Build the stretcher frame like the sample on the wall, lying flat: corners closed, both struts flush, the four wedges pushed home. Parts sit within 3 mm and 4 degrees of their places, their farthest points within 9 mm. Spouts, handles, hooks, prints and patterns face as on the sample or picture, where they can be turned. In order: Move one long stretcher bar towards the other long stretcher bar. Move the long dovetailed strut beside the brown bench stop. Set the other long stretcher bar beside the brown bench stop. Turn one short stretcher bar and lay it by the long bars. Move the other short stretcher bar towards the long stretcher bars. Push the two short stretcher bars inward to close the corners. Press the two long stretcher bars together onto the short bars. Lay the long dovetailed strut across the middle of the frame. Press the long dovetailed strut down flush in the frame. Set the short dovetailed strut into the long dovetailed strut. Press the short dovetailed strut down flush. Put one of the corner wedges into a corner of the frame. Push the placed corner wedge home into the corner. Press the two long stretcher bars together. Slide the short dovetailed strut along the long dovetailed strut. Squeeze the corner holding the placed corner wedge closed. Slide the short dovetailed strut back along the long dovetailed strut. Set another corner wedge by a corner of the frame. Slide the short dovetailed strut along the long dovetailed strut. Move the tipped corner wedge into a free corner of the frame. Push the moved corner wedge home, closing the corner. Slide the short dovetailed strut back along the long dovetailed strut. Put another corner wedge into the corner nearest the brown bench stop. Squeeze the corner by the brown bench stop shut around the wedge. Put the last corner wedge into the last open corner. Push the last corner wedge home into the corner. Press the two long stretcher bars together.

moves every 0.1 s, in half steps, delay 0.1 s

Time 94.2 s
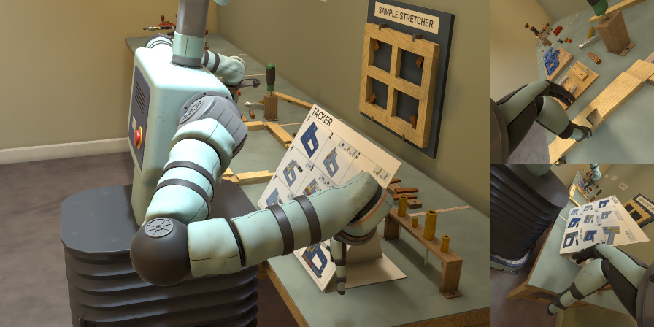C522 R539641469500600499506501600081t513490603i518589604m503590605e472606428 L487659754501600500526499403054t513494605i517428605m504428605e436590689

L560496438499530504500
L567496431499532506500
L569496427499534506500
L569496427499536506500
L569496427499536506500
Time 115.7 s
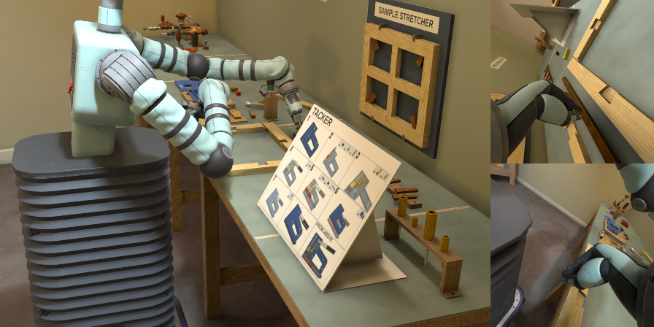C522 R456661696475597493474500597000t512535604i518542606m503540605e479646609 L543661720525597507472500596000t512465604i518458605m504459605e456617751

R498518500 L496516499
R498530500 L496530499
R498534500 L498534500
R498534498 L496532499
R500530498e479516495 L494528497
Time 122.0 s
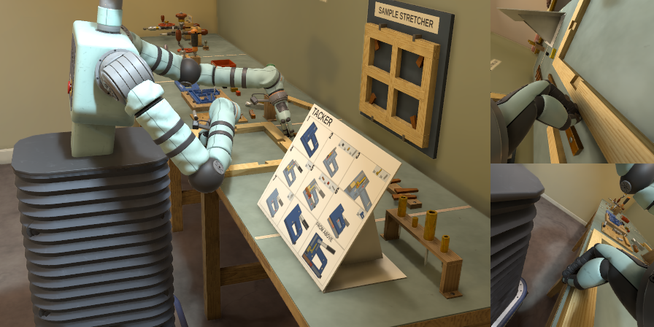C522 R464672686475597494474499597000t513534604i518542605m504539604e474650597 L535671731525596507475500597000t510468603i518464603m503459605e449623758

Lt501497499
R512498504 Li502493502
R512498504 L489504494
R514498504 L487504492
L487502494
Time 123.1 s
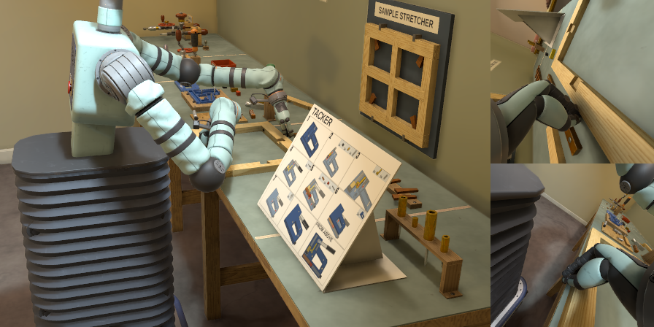C522 R465672686475597494474500596000t513534604i518542605m504538604e475650597 L534672731525596507476500597000t509469603i517466602m503459605e448623758

R490488497 L510492501
R488478496 L512482504
R490462497t500503499 L510464503i501496501
R494448499e523482509 L502448500t501493497i500501499m501503499
R496448499 L496444497t502485493i499507496m501505497
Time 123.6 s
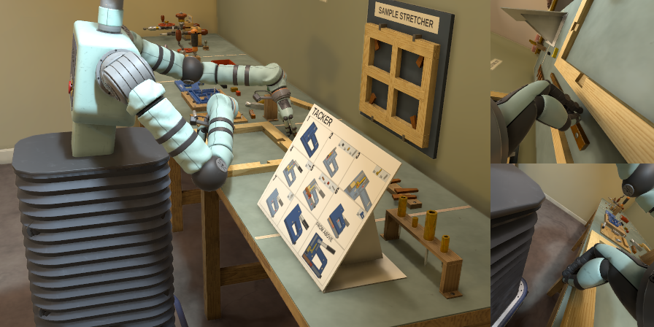C522 R463668685475597494475500597000t512534604i518542605m504541605e477648597 L537668732525597506476500597000t510467602i519460605m503459605e451620757

R498454500 L496454499t501487495i499506497
R500470498 L498470500t500496499i499498500m500502499
Lt500502501i500493503m500501500
L498494498m500501500
R498498500
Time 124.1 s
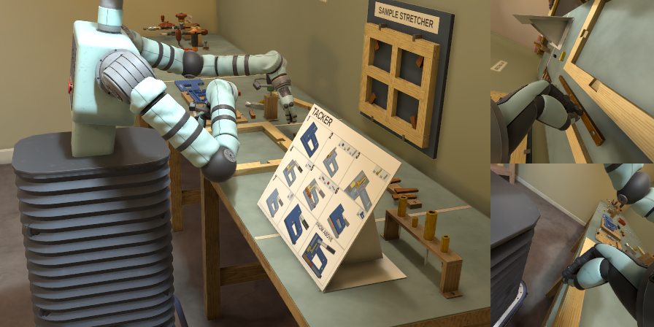C522 R463659685475597494475500597000t512534604i518542605m504541605e482644599 L537659732525597507476500597000t509465602i519463604m503458605e451616760

hold
R508498501500504500500 L496484499i499500500
R522498501500512498500 L496464497
R538496504501520496500 L498438498i499501499
R554496506501526496500e499500494 L498414498t500499500
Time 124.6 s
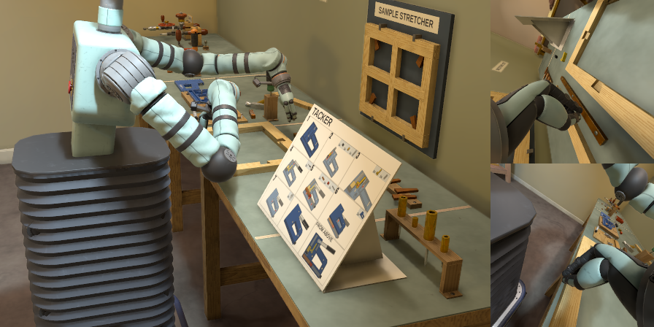C522 R465659686475597494479500598000t512534604i518542605m504541605e482644598 L537655732525597507476500597000t510466602i518459605m503459605e451615761

R566496508501532494500e499502496 L498400500
R570496508501534494500e500500498 L498396500i500501500
R570496508501534494500 L498400498
R570496508501534492500 L498402498
R570496508499534492500 L498420498t499498500
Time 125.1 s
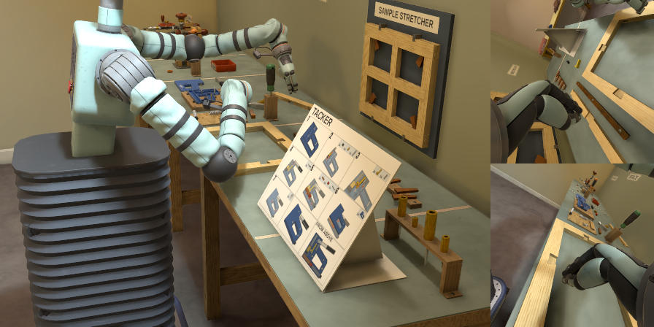C522 R483658688479598502509500600000t512534604i518542605m504541605e482643597 L537630732525596507476499597000t510466602i518459605m503459605e453602764

R570496508499534492500 L496444497i499502499
R570496508499536494500 L496468499
R569496510497536493500e505496521 L498486500
R569496510497534492500
R569496510497534492500
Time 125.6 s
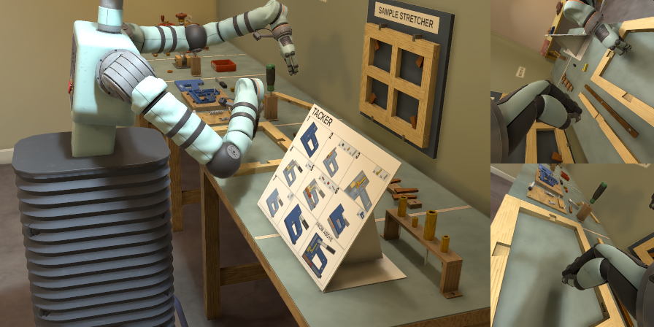C522 R503658691486599506540501591000t512534604i518542605m504541605e485641600 L537617732525597507476500597000t509466603i517460605m503458606e454595764

R569494510497534493500
R569494510497534493500 Lt500498500
R570496508497536493500
R569496510497536493500
R569494510497534493500
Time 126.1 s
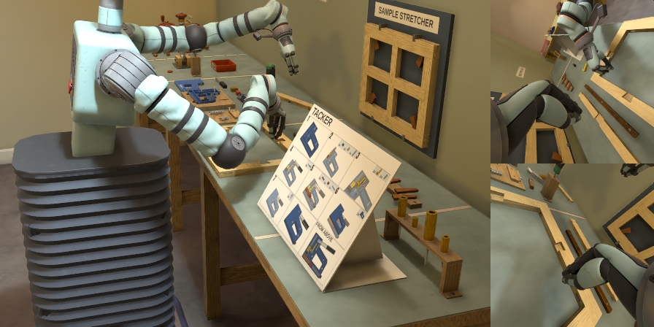C522 R523658694493600506568501574000t512534604i518542605m504541605e488637607 L537617732525597507476500597000t509466603i517460605m503458606e454595764

R569496510497534495500
R571496511495534495500
R569494510495534495500
R567494510495534495500
R563496509495532495500
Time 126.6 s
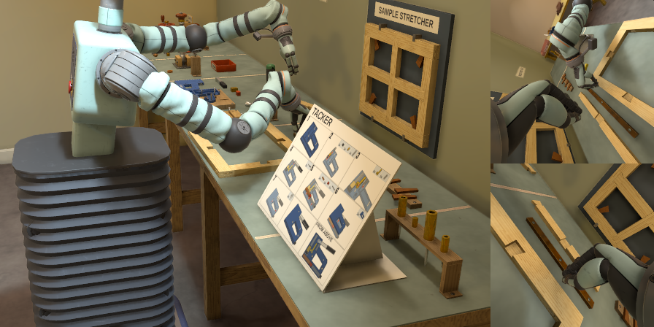C522 R544657696497600503588501548000t512534604i518542605m504541605e491630619 L537617732525597507476500597000t509466603i517460605m503458606e454595764

R549496507497526495500
R534494505499518496500
R518494501498510498500
R504496499
hold
